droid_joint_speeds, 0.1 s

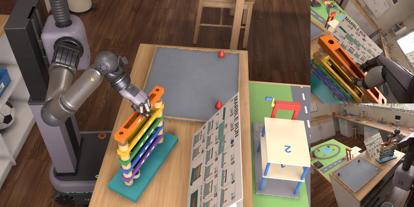R joints 156 95 69 101 -107 -104 27, 376 -475 1117, 1 2 -100, 87 -49 0, 25, tips 14 20 106, 18 57 107, 3 57 107, -9 34 56. Torso joints 715. Base. Camera 447 -1278 1961, -2 70 -71, 100 -1 -3

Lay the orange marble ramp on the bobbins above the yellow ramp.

[-0.53, 0.03, 0.45, 0.04, 0.03, 0.08, 0.02, 0.88, 0.000, 0.000, 0.000, 0.000, 0.000, 0.000, 0.000, 0.000, 0.000, 0.000, 0.000, 0.000, -0.007, 0.000, 0.000, 0.00]
